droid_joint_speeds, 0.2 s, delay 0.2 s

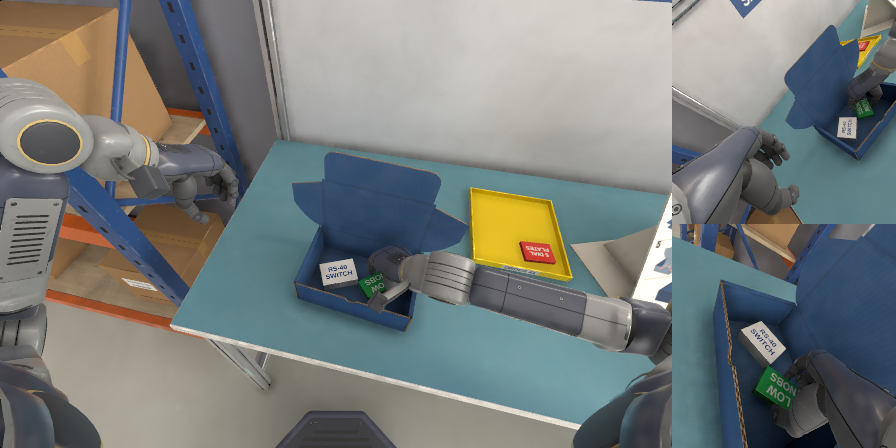R joints 57 62 -114 114 27 -55 49, 413 -99 931, 0 0 -100, 89 46 0, 21, tips 15 27 123, 14 82 126, 6 45 63, -10 43 56, -22 42 51. L joints 54 63 -47 116 71 -101 7, 432 199 1169, 0 0 -100, -82 57 0, 36, tips 15 -21 124, 21 -73 125, 4 -72 125, -13 -73 121, -27 -74 109. Torso joints 681. Base. Head 0 52. Camera 109 0 1535, 62 0 -79, 0 -100 0

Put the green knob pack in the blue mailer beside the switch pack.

[0.00, -0.02, -0.01, -0.02, -0.02, 0.01, 0.00, 0.92, -0.001, -0.040, 0.012, -0.005, 0.041, 0.004, 0.000, 0.000, 0.000, 0.000, 0.000, 0.000, 0.000, 0.000, 0.000, 0.00, 0.00, 0.00, 0.00, 0.00, 0.00, 0.00, 0.62, 0.000, 0.000, 0.000, 0.000, 0.000, 0.000, 0.000, 0.000, 0.000, 0.000, 0.000, 0.000, 0.000, 0.000, 0.000, 0.000, 0.000, 0.000, 0.00, 0.00, 0.00]
